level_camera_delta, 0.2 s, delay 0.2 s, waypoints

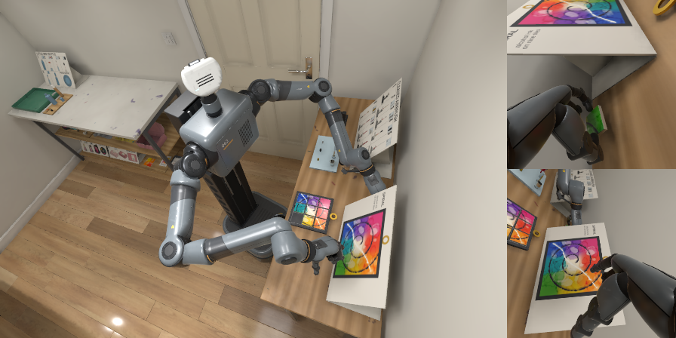R 91 860 217, 27 91 -31, 84 -6 54, 71, tips 17 -13 122, 29 105 124, 6 44 75, -13 40 67. L 379 1085 546, 46 89 -2, -14 9 99, 25, tips 16 -18 108, 26 -74 109, 6 -44 67, -13 -41 59. Base. Camera 1120, -15 81 57, 98 19 0

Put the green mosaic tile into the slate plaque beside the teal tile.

R501500501500500500499t500501500i500500500m500500500r500500501 L428480555500505500485t501493498i499507497m500500497r500499498 B500500500
